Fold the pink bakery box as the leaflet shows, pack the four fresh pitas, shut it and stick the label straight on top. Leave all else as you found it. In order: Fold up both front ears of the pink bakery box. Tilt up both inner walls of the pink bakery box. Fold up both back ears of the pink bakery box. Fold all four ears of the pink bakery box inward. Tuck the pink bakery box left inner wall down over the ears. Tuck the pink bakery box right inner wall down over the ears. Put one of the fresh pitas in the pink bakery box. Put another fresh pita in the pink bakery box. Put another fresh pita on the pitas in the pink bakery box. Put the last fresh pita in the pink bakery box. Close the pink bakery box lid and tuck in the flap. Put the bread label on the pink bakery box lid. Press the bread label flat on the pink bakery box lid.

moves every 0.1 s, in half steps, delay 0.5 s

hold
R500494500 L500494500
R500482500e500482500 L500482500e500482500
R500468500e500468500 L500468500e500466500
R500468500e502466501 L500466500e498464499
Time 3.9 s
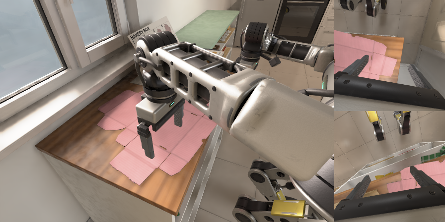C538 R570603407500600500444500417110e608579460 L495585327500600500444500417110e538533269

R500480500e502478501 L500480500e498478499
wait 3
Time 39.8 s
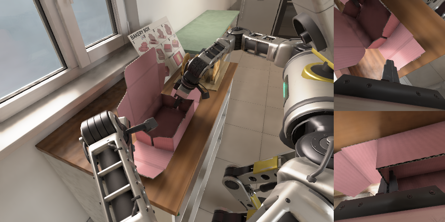C538 R503626415461591517460500408003e573569459 L468607337499588548510548413000e504576250

L490518479473522515500
L496506492
hold
hold
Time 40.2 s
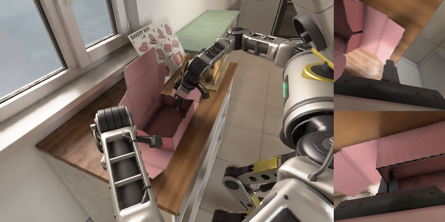C538 R503626415461591517460500408003e573569459 L464612329483596523474518405000e503575252

L504538505
L504574508e503516499
L506572509507500497500
L507546512513500495500
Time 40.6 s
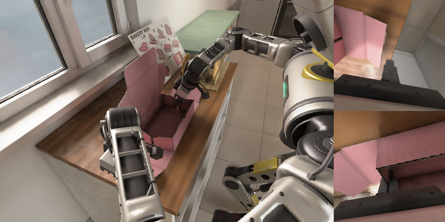C538 R503626415461591517460500408003e573569459 L462615325476597510460500409000e502575254

L513524528527500489500
L519510544540500484500
L520502545545500480500
L518500538542500480500
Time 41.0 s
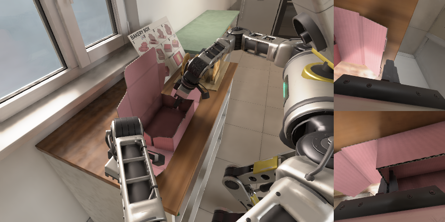C538 R503626415461591517460500408003e573569459 L463625326477597510460500408000e502577254

L516496537536500483500
L516492537528500487500
L515480532516500494500
L514466526
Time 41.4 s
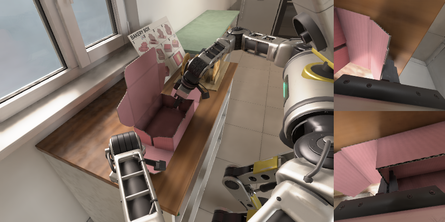C538 R503626415461591517460500408003e573569459 L466630333486594532461525411000e504580251

L513460528492500504500
R499502497 L515460534482500509500
L518460538474498521500
L520458542469496532500
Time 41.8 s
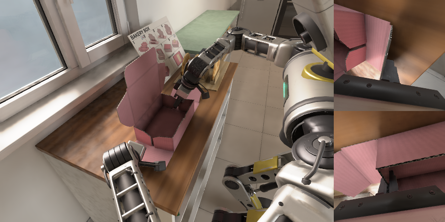C538 R503626415461591517460500408003e573569459 L469629341495584554465549420000e507582248

L520456542470494538500
L519458540475494541520e463474576
L511458534479496541500e470470566
L504458527483498537540
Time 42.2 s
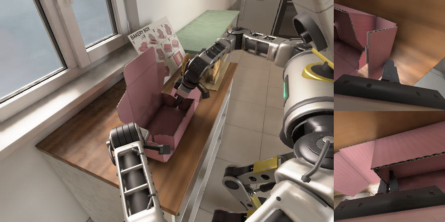C538 R503625416460590517460500408004e573569460 L471620346491588546463540416000e503581252

L501468520490498522528
L504480519497500508521
L509496523
L513508528
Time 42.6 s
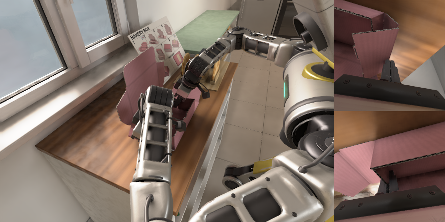C538 R503625416460590516461499408003e574569460 L475610354463589527460511409017e495576267

L513524528
L510536524500500500496
L505548518498500503500
L501554513493500507483
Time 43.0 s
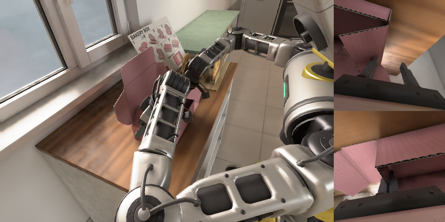C538 R503625415461590517460500408003e573569459 L476605359452585521460500408062e491572276

L500554510491500510500
L500546507488500514490
L498538496483500515500
L495526489481502514500
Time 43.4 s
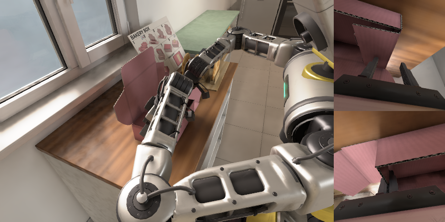C538 R503625415461590517460500408003e573569459 L478610364451584521460500408057e490575282

L491516482482500509500
L486512471484500506500e499492494
L483512464e501490481
L484510467494498501500
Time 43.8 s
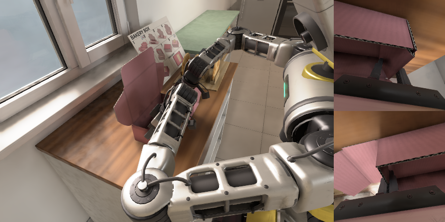C538 R503625415461590517460500409002e573569459 L478620366444581515460490409034e490579287

L487516477
L490522483
L492530487
L494532491
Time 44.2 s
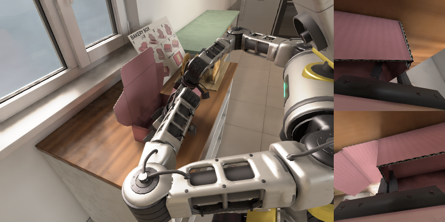C538 R503625415461590518459500409003e572569459 L477622363439579508460478411035e490579290

L494536491
L494542491
L494542491
L494544491
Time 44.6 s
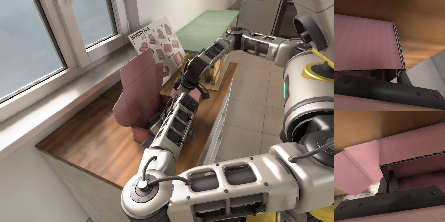C538 R503625415461590518459500409003e572569459 L476625360439579508460477411035e490579286

hold
L493536493
L496512499501498506500
L497486508507498504500
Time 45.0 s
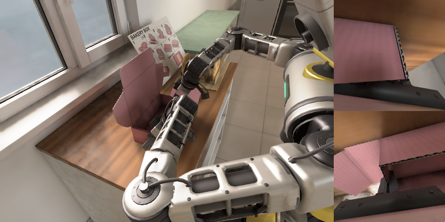C538 R503625415461590518459500409003e572569459 L476626360439579508460478411034e491580286

L500476517513498502500
L504476522517500500500
L504488515513500499500
hold
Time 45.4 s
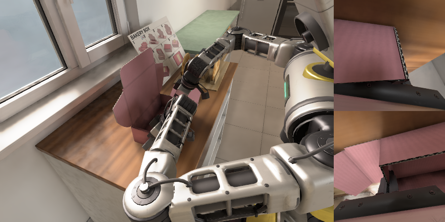C538 R503625415461590518459500409003e572569459 L476627360441581507460478411034e491581286

hold
hold
R501506503500500500523 L503500492512498496466e503500473
R503498502 L506498487523498491500e508500450
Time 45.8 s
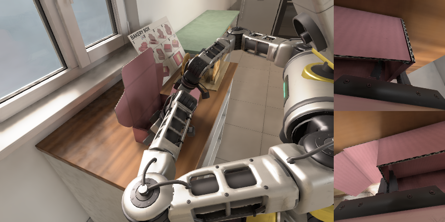C538 R503625415461591517460500408003e573569459 L477623363443581514460487409034e491581286

R517462497498500496500 L504498491517498492500
R531422497497500493500 L502500497
R534418528497500491500
R530436563497498491484
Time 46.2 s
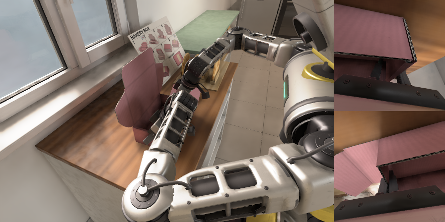C538 R503625415461591517460500408002e573569459 L477623363443581515460489409034e491581286

R525458592497498491500
R523476602497500491481e568490524
R525494606497500491500e570494521
R529510604497500491500e562506515
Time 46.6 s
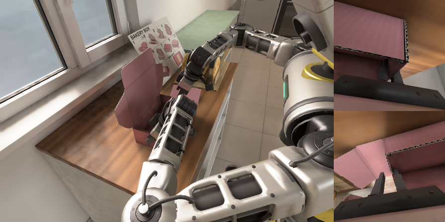C538 R507615415464592515460500408025e575566460 L478623362446581523461500408009e492581279

R526536587497500491500
R521554565496500492500
R513542535
R504516512
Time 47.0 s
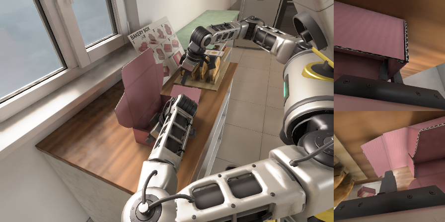C538 R513607435470595513461500408000e588562466 L478622362446581522461499408009e492580279

hold
hold
R499538497
R497572493500498500500
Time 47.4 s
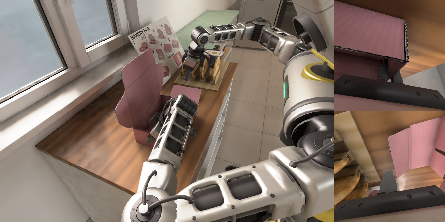C538 R518615452476597509461499408000e599565469 L478623362446581523461500408009e492581279

R497570491494498501500
R495546487487500505500
R489526473473500511500
R484512460462500518500
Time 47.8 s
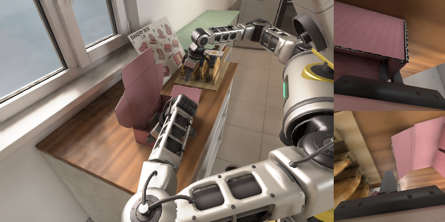C538 R518616452476597510461499408000e600565469 L478623362446581523461500408009e492581279

R481502456455500520500
R484498460456500519500e523510501
R484496463464500517500
R483490464472500513500
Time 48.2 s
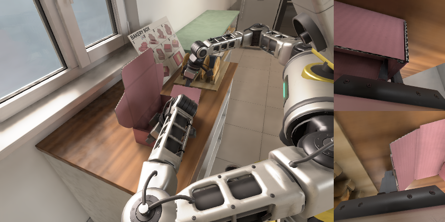C538 R517629450474596503462492408000e600570469 L478623362446581523461500408009e492581279

R485478468484500506500
R487466472497500501500
R489462471509500497500
R488462468519500493500
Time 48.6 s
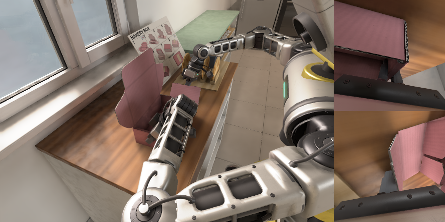C538 R513630441461588473465459416000e605574469 L478623362446581522461500408009e492581279

R485460461532502495500
R481460456544504499500
R483460454550506505500
R482460459548506508520e431458480
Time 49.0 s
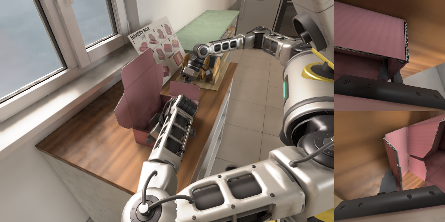C538 R510624435458584467466451419000e604574469 L478623361445581522461499408009e492581279

R482460469543504512500e436458476
R482458480537502513540e450472481
R484464484522500510540e464482485
R491480482508500503540e476486489
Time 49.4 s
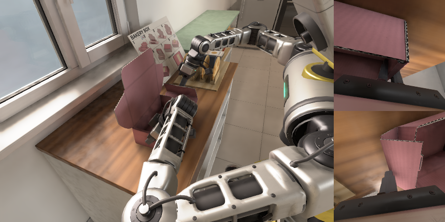C538 R507615428459591492463475411000e595568468 L478623361445581522462499408009e492581279

R490496479502500501533
R488510475
R487524472500500500500
R490536476500500500496
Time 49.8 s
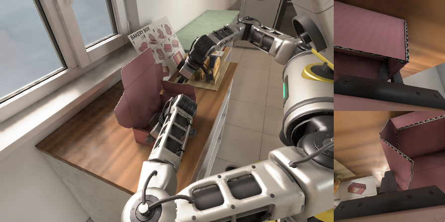C538 R504606422452585519462499408014e582561464 L478623362446581522462500408009e492581279

R492548483503500499500
R492554490510500500484
R494554491514500500500
R496546495519500501491
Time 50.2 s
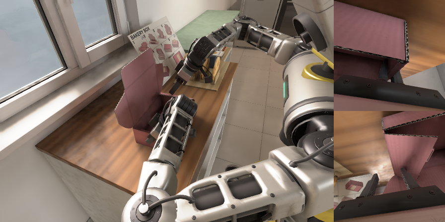C538 R502606417451585520462500408062e577559461 L478623362446581522461499408009e492581279

R501538503522500496500
R503524509522500496500
R508514520521500495500e490494493
R513512531516500494500e502490501
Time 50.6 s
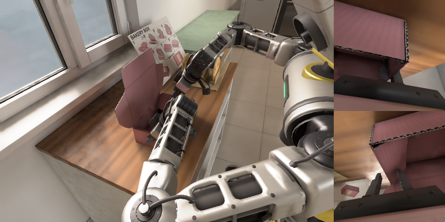C538 R500615414451583524462504408043e571563458 L478623362445581522461500408009e492581279

R515510534
R514510533
R511516527 L497500493500500500500
R507522519 L496500492
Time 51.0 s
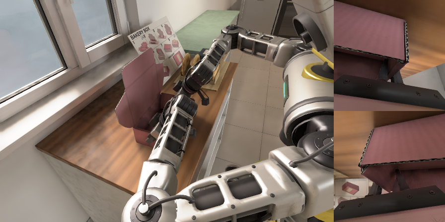C538 R500621414451579536462518409035e565566454 L478623362446581523461500408009e492581279

R504530515
R505534513
R505536513
R505542513
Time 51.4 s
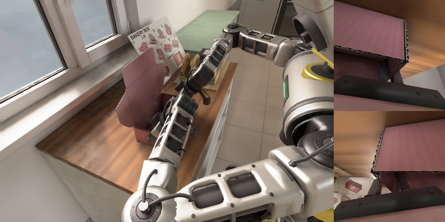C538 R502623418452579539463522410036e567565455 L479623363446581523461500408009e492581280

R505544513
R504544515
R504544515
R503536514
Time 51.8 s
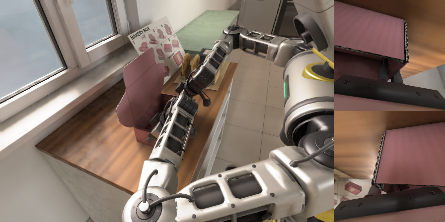C538 R502625418451578538463521410036e568567456 L479623363446581523461500408009e492581280

R500512507504502501500
R496486499501502503500e498490499 Le501498491
R491476492493502510500e505486503
R488476485488502514500e508494506
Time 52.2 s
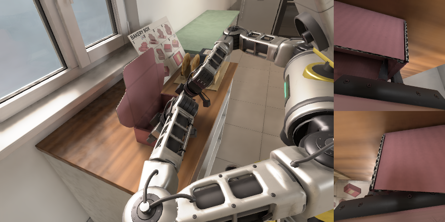C538 R502627418452580537463521409035e568568456 L479623362446581523461500408009e492581280

R493488488492500509500
hold
hold
hold
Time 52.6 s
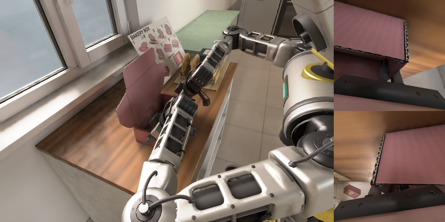C538 R502625418454581536463519409034e568567456 L478623362446581523461500408009e492581279

hold
R500500500
hold
R500502500
hold
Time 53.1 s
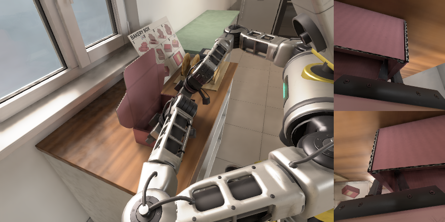C538 R501623416450580532462512408034e569566457 L478623362446581523461500408009e492581279

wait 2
R520460492 L500500500500500500519
R541420486497504501500
R550404498486520500500
R551412518469536499500e548462522 L500498500
R550426548463546497500e568474531 L506484499
R547442573463550497504e583488534 L509466497
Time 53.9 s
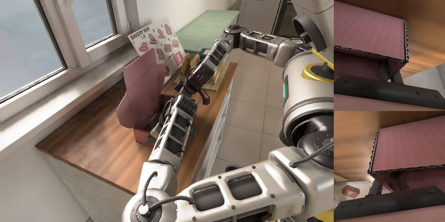C538 R501623416450580532462512408034e569566457 L478623362446581523461500408009e492581279

R536454590465554495500e579498529 L512456496
R520458596466554494506e564496519 L512456493501500498503
R499466601470554491500 L512456493504498498500
R481470603472556491500 L511458495511494495500
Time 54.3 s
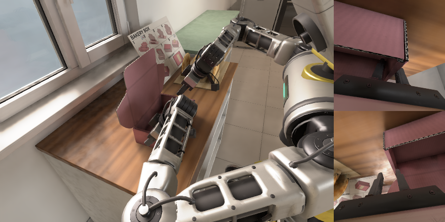C538 R510605416454584529450502413034e575559460 L478622362446581523461500408028e492581279

R471474601472556491500 L508458496529488486500
R471478601475556490500 L504458493546484475500
R479484602479556488500 L501456491551480467500
R492492605480558487500 L497456491551480464504
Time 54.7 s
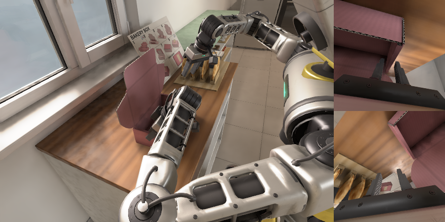C538 R518594433466592521421485440041e591557466 L481614361446581523461500408031e491577279

R513506605483558486500 L492458490549482463500
R531518601486556485500e491496496 L488458489547482459500e534498431
R539522599490548486500 L483458489545482455500
R539520592493536488500 L482460488543484454500
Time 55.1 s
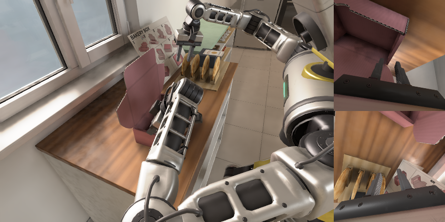C538 R512588455481597512403483482041e590556466 L482605360452580536469523408031e493576271

R526516558497520493500 L480462487540486452500
L480460487538488451503
L482460488535490449500
R500500500 L482462488533492445504
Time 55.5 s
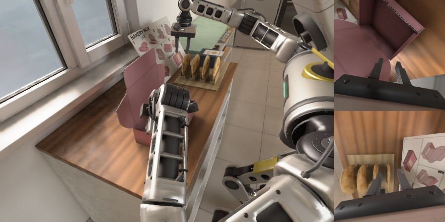C538 R514589477494600502403494525041e585555464 L481595357467574558494560420035e500577257

L482462488531494444500
L481460489529496442505
L480460494526500440500
L478462500523502441500
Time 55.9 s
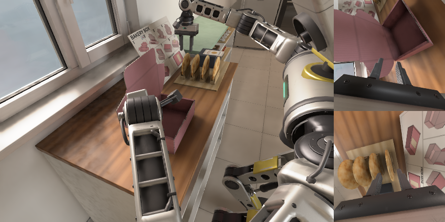C538 R520592490500600499409500542041e584556464 L477587355484562577527578443035e506577248

L474466509521504440500
L474470516518506437503
L473476525515510438500
L473478530514512440500e470514559
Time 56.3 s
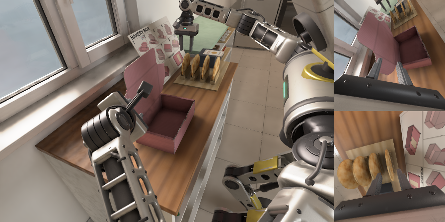C538 R520592490500600500409500542041e584556464 L473578352502545589561570463040e508579246

L473480533511516440500e469516571
L477482530508516445500e473528579
L487490520505510465500
L496498507
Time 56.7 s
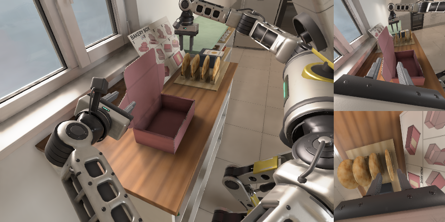C538 R520592490500600500409500541041e584556464 L467571353521525595586541470043e503583253

hold
hold
R501526506
R502550508 L500500500500500500500
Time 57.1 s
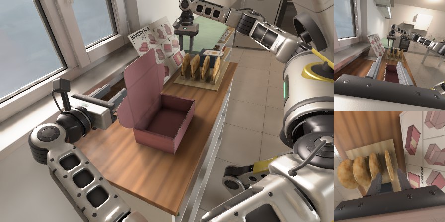C538 R520592490500600500409500541041e584556464 L462566359538503593592504462043e496588268

R503556507
R502544501500500500485
R500526500
hold
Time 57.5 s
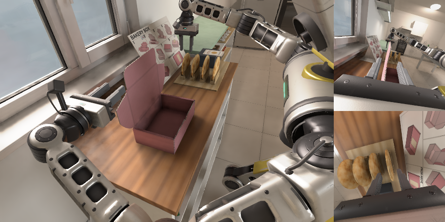C538 R520592490500600500409500541041e584556464 L461566360539500592592499461043e496589271

R500502500
R500500500500500500480
hold
hold
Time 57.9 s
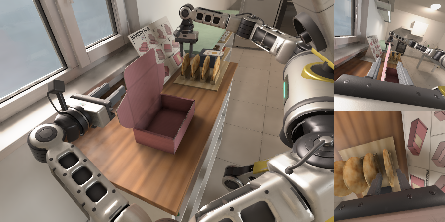C538 R520602491500600500409500541026e586561465 L461566360539500592592498461043e496589271

hold
R501496498
R501476498500500500504
R500452500
